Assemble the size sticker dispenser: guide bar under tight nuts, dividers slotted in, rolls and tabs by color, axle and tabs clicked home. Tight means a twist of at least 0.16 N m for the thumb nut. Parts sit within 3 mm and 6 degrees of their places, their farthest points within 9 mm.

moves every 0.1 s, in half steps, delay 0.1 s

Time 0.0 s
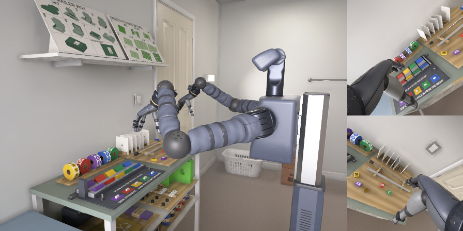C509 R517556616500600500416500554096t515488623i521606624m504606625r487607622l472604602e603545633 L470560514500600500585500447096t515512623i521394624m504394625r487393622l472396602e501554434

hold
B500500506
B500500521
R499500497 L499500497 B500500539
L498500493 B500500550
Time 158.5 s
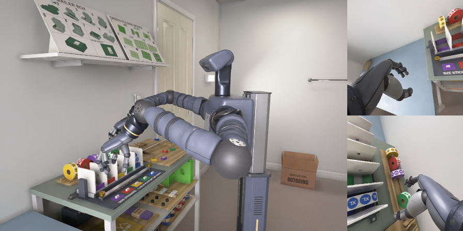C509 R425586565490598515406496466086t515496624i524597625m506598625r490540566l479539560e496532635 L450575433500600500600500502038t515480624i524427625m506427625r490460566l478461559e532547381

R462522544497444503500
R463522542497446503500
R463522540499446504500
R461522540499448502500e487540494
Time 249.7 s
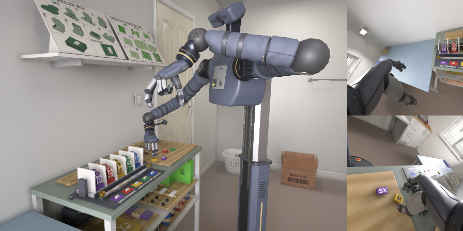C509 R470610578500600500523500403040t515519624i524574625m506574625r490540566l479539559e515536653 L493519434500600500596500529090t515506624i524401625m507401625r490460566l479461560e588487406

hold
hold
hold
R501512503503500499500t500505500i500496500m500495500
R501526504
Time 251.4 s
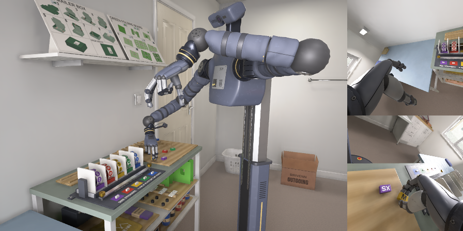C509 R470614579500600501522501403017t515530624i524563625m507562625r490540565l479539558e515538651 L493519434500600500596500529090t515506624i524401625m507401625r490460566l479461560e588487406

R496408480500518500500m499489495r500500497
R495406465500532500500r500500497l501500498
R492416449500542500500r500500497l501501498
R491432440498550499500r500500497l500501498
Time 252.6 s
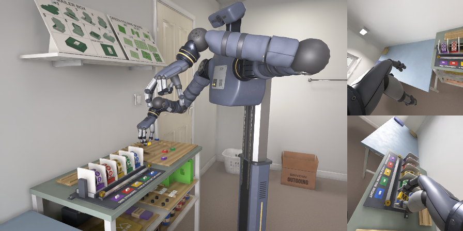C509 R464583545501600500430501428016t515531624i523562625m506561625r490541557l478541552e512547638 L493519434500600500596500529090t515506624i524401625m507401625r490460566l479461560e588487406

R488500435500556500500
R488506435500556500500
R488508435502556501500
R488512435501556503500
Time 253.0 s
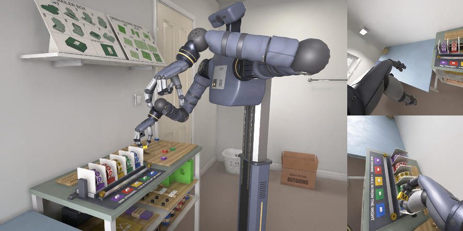C509 R462583531502600499407501463016t515531624i523562625m506561625r490543556l478542551e513558615 L493519434500600500596500529090t515506624i524401625m507401625r490460566l479461560e588487406

R490516435501556503500
R490524435502556501500
R488532435500556500500
R490548435500556500500e499484403
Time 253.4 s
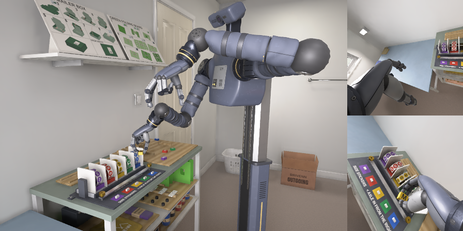C509 R459588517501600500400501504016t515531624i523562625m506561625r490543556l478542551e515562591 L493519434500600500596500529090t515506624i524401625m507401625r490460566l479461560e588487406

R491562440499552502500e479470417
R491578451501544503500e469466435
R493590464500532500500e471466448
R494580481500520500500e480476466
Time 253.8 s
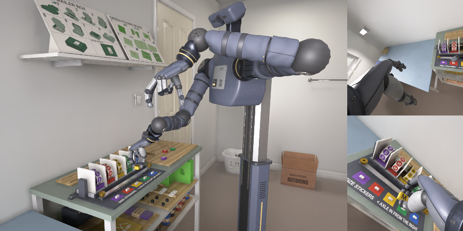C509 R458600506500600500407500536016t515531624i523562625m506561625r490543556l478542551e512557572 L493519434500600500596500529090t515506624i524401625m507401625r490460566l479461560e588487406

R496558494498510499500e487484483
R500534500e489492494
R502516501e491494501
R499506502e491494503
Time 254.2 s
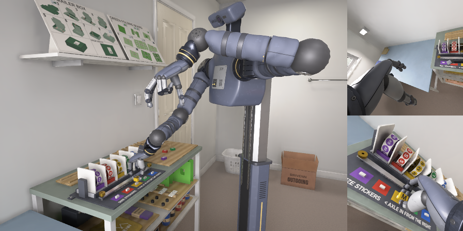C509 R457613503501600500411501545016t515531624i523562625m506561625r490543556l478542551e509553567 L493519434500600500596500529090t515506624i524401625m507401625r490460566l479461560e588487406

R499502502500500500500e491494503
Re491494503
hold
hold
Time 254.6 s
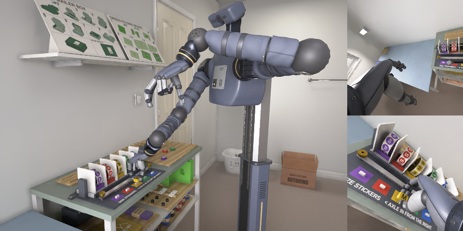C509 R457614503501600500411501545016t515531624i523562625m506561625r490543556l478542551e507551567 L493519434500600500596500529090t515506624i524401625m507401625r490460566l479461560e588486406

R500500500
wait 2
R494504500501496503500e489496503
R490510499501492503500e484492503
R493512502502494501500e489492503
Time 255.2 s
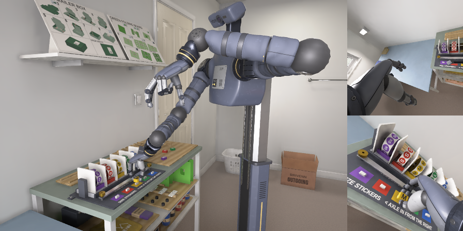C509 R456614503500600500410500544016t515531624i523562625m506561625r490543556l478542551e505551567 L493519434500600500596500529090t515506624i524401625m507401625r490460566l479461560e588487406

R500510500e494494500
R505506497e495494496
R509506497e496496499
R504510499e496496501
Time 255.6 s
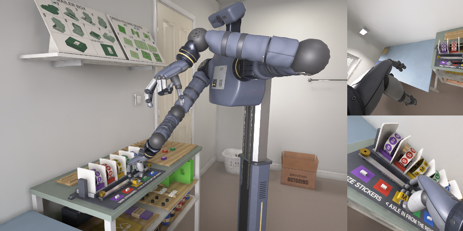C509 R455616503499600500409499541016t515531624i523562625m506562625r490543556l478542551e503549567 L493519434500600500596500529090t515506624i524401625m507401625r490460566l479461560e588487406

R497510501t500519493i499490496m499488495e493494502
Re496496501
hold
hold
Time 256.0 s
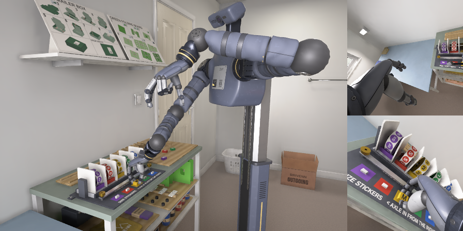C509 R456618503499600501409499541016t514530624i523562625m506561625r490543556l478542551e502548567 L493519434500600500596500529090t515506624i524401625m507401625r490460566l479461560e588487406

hold
Rt501516495i499494498m500492496
R499500502t500505499i500498500m500497499e492494504
R499498502t500499500i500501500m500501500e489490503
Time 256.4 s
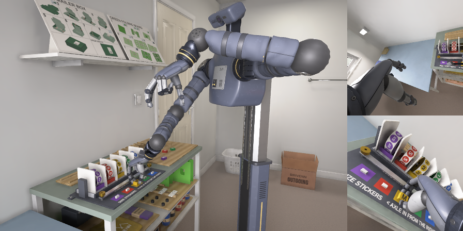C509 R456618503500600501409499542016t514530624i523562625m506561625r490543556l478542551e502548567 L493519434500600500596500529090t515506624i524401625m507401625r490460566l479461560e588487406

R500496500t500498500i500502500m500502500e489490503
R500490500t500497500i500503500m500503500e488490504
R500484500t500496500i500504500m500504500e487490506
R500474500t500494500i500506500m500509500r500498504l501498502e480484510
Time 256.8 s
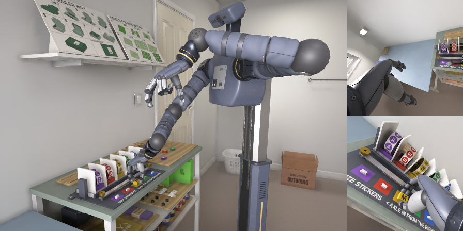C509 R456616503500600500409499542023t514527624i523565625m506564625r490543556l478542551e500546568 L493519434500600500596500529090t515506624i524401625m507401625r490460566l479461560e588487406

R500468500i500506500r500499503l500499503e475480511
R499478502r500498507l501498506e483486507
R500492500t501499500m500501500r500500504l500499504
Rr500500504
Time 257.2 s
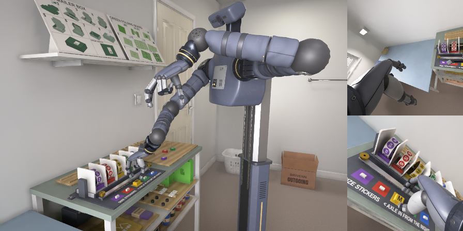C509 R456611503500600500409499542035t514522624i523571625m506572625r490541562l479540556e496543569 L493519434500600500596500529090t515506624i524401625m507401625r490460566l479461560e588487406

Rr500500502l500500502
R500496500r500500502
R500482500e485488506
R499464502r500499501l500500501e473478510
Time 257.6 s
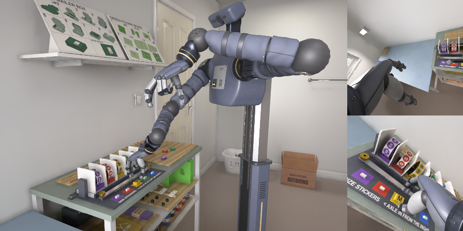C509 R456611503500600501409500542035t515521624i523571625m506572625r490541564l478539558e496543569 L493519434500600500596500529090t515506624i524401625m507401625r490460566l479461560e588487406

R499438502r500499501e470472513
R500418500r500499501e472472516
R500406500l501500501e473472512
R500410500e476472509
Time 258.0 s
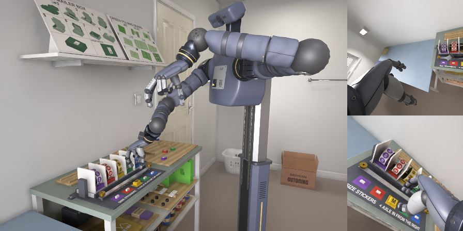C509 R456596503499600500409499542035t515521624i523571625m506572625r490540566l478539559e490538572 L493519434500600500596500529090t515506624i524401625m507401625r490460566l479461560e588487406

R500428500e482476504
R500452500e487482502
R500476500
R500492500
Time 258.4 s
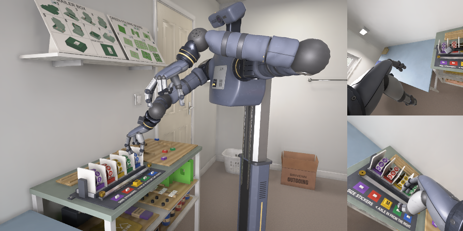C509 R456582503500600500409499542035t515521624i523571625m506572625r490540566l479539560e485533573 L493519434500600500596500529090t515506624i524401625m507401625r490460566l479461560e588487406

hold
hold
B500500499
B500500493
B500500480
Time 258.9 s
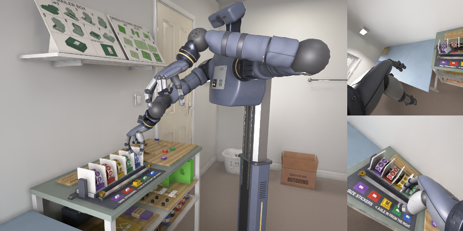C509 R456582503500600501409499542035t515521624i523571625m506572625r490540566l479539560e485532573 L493519434500600500596500529090t515506624i524401625m507401625r490460566l479461560e588487406

B500500465
R498500506 L496500505 B500500452
B500500442
B500500433
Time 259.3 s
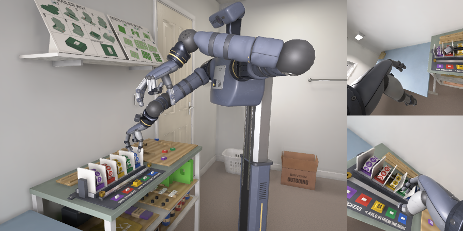C509 R452582515500600501413499550035t515521624i523571625m506572625r490540566l479539560e488532582 L483519442500600500598500520090t515506624i524401625m507401625r490460566l479461560e575487406

R499500502 L499498504 B500500428
B500500426
B500500426
B500500429
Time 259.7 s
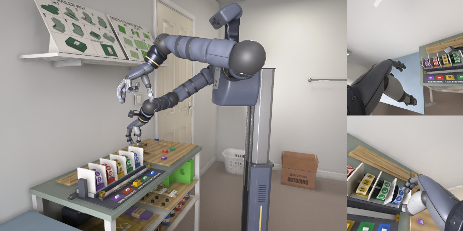C509 R448582544500600501426500567035t515521624i523571625m506572625r490540566l479539560e497532602 L463519467500600500600500499090t515506624i524401625m507401625r490460566l479461560e545487411

B500500436
R502500501 B500500446
B500500457
L502500494 B500500469
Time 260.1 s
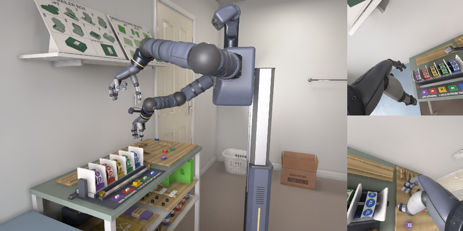C509 R450582570500600500440500580035t515521624i523571625m506572625r490540566l479539560e509532617 L449519492500600500598500479090t515506624i524401625m507401625r490460566l479461560e519487421

R501500496 B500500483
R500500494 L502500494
hold
hold
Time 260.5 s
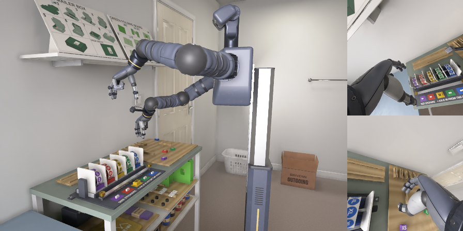C509 R452582578500600500445500583035t515521624i523571625m506572625r490540566l479539560e514533622 L446519500500600500596500474090t515506624i524401625m507401625r490460566l479461560e512487425

hold
hold
hold
hold
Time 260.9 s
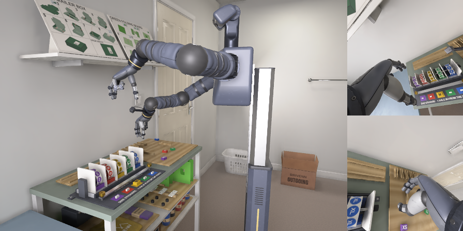C509 R452582577500600501445499583035t515521624i523571625m506572625r490540566l479539560e514533621 L446519499500600500596500474090t515506624i524401625m507401625r490460566l479461560e512487425

Re500500500 Le497512501
Re500500500 Le495522503
Le494524504
Re500504500 Le494524504
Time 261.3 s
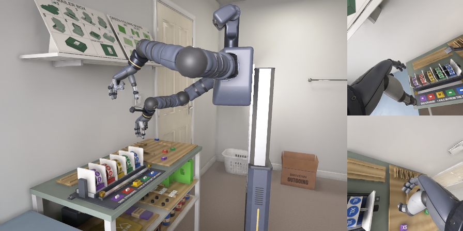C509 R452582577500600501445499583035t515521624i523571625m506572625r490540566l479539560e514532621 L447519499500600500596500474090t515506624i524401625m507401625r490460566l479461560e512489425

Le494528506
Le494526506
Le494528506
Le490532511
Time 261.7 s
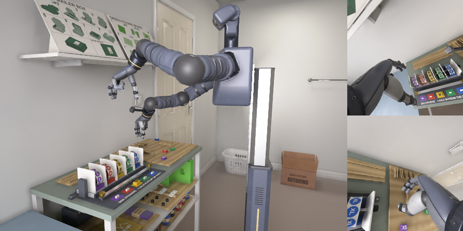C509 R452582578500600501445500583035t515521624i523571625m506572625r490540566l479539560e514533621 L446519499500600500596500474090t515506624i524401625m507401625r490460566l479461560e510494426

Le489538513
Le489542515
Le487546519
Le486552523
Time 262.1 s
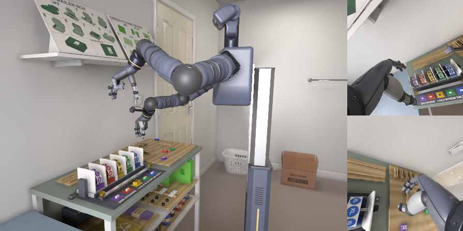C509 R452582577500600501445499583035t515521624i523571625m506572625r490540566l479539560e514533621 L446519499500600500596500474090t515506624i524401625m507401625r490460566l479461560e509502429

Le483558530
Le481564538
Le483554537
hold
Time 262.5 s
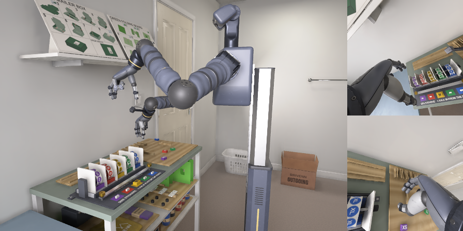C509 R452582577500600501445499583035t515521624i523571625m506572625r490540566l479539560e514533621 L446519499500600500596500474090t515506624i524401625m507401625r490460566l479461560e505515435

hold
hold
hold
R503482505 L501512515500502500500t500492500i500509500m500509500
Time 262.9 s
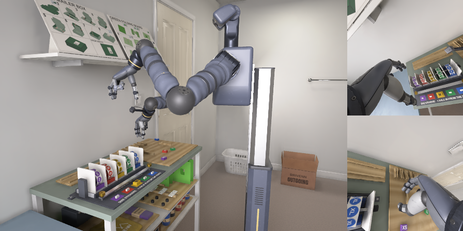C509 R452582577500600501445499583035t515521624i523571625m506572625r490540566l479539560e514533621 L446519499500600500596500474090t515506624i524401625m507401625r490460566l479461560e504518437

R508466515500496500500 L499528534500504500500t500488500i500512500m500513500
R520460547500488500500 L502550558500506500500t500489500i500512500m500512500
R536464582500480500500e528488604 L504566577500506500500t500490500i500512500m500512500
R548474607498474499500e549484630 L510578590499508502500t500489500i500512500m500512500
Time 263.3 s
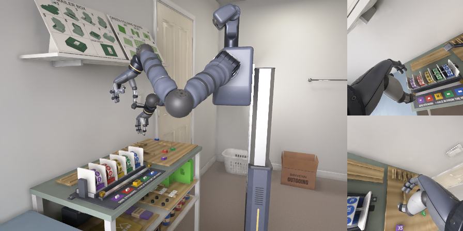C509 R454577581500600501441499581035t515521624i523571625m506572625r490540566l479539560e515531627 L446525505500600500596500471067t515495625i524412625m507413625r490460566l479461560e503522441

R555484620498470499500e570482637 L514582596499510502500t500490500i500506500m500505500
R556492622500470500500e586476632 L518586592500510500500t500492500i500505500m500505500
R557496618500470500500e600468624 L521588587502510501500t500498500
R555500618501470498500e611460615 L526588585502510501500t500499500
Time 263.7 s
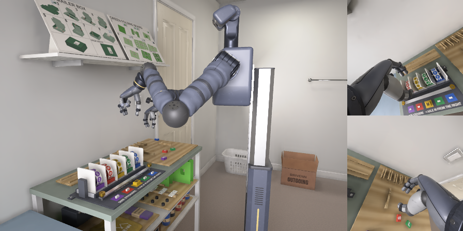C509 R465573606499600500426499567035t515521624i523571625m506572625r490540566l479539560e529527656 L449543525500600500594500465046t515483625i524423625m507423625r490460566l479461560e501533451

R555502620501470498500e622454602 L529588584499510502500t500495499i500503500m500502500
R556504622500470500500e631446588 L533588583499510502500t501487498i499506499m500505499r500500497l500500498
R556506622498470499500e633436574 L538588582502510501500t500499500i500499500m499500500r500500501l500499500
R555508618498470499500e627432555 L543588580502510501500i500498500m500498500r500500501l500500501
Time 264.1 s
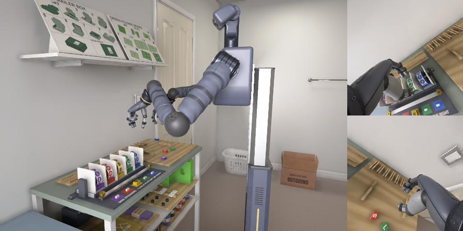C509 R476573631500600501413499548035t515521624i523571625m506572625r490540566l479539560e555517678 L455562543500600500591500458035t515477624i524428625m507427625r490460565l479461559e503544462

R550506608500472500500 L546588577500510500500t499506501l500500501
R540504583500478500500 L551588574500510500500i500499500
R525504557500486500500 L554586573502510501500
R513504532500492500500 L557588570502510501500
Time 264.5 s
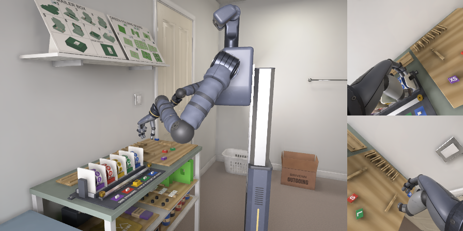C509 R487574654500600500405500530035t515521624i523571625m506572625r490540566l479539560e578505687 L465581560500600500587500451040t515480625i524426625m506425625r490460566l479461560e508553473

R505502516 L560586567500510500500
L561582563500508500500
L559574558501508503500
R501500498 L547558543501506503500
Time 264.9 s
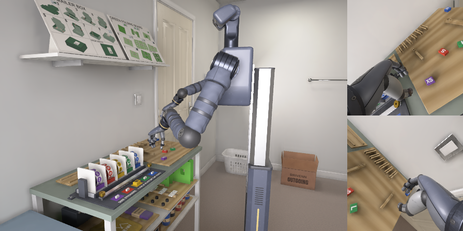C509 R489575659500600500404500526035t515521624i523571625m506572625r490540566l479539560e582502687 L476597574500600500584500446040t515481625i524425625m506425625r490460566l478461560e516561483

L533538528502504501500e513508517
L518520515e504502508
L507510504500502500500e503502503
L502504501
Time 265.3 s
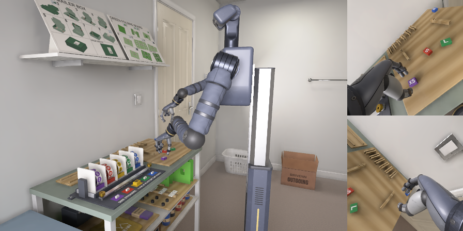C509 R489575659500600500404500527035t515521624i523571625m506572625r490540566l479539560e582502687 L485609582499600501582501442040t515481625i524425625m506425625r490460566l478461560e520563488

hold
L502500501
hold
hold
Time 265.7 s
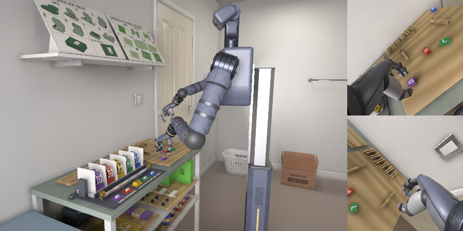C509 R489575659500600500404500527035t515521624i523571625m506572625r490540566l479539560e582502687 L486609582499600501581501442040t515481625i524425625m506425625r490460566l478461560e521564488

hold
L497516503501500498500t500494500i500505500m500504500
L496530505499502497500
L497534503t500494500i500505500m500504500
L499528502t500495500i500505500m500504500
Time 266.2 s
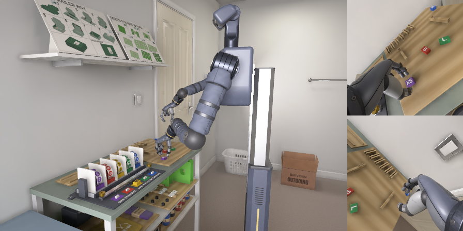C509 R489575659500600500404500527035t515521624i523571625m506572625r490540566l479539560e582502687 L485613583500600500581500441033t515476625i524429625m506428625r490460566l478461560e521564489

L500518500t500495500i500505500m500504500
Lt500495500i500505500m500504500
L500502500t500495500i500505500m500504500
Lt500495500i500505500m500504500
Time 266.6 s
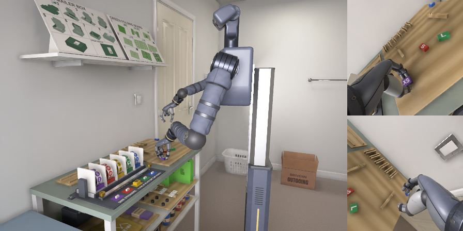C509 R489575659500600500404500527035t515521624i523571625m506572625r490540566l479539560e582502687 L485617583500600500581500441022t515471625i524435625m506433625r490460566l478461560e522564489

Lt500500499i500499500m500504501
Lt501495498i500503499m500501499
L501496498t501486496i499507498m500504498r500500498l500500498
L501478498t502478493i498511497m499507496r500500497l501500497
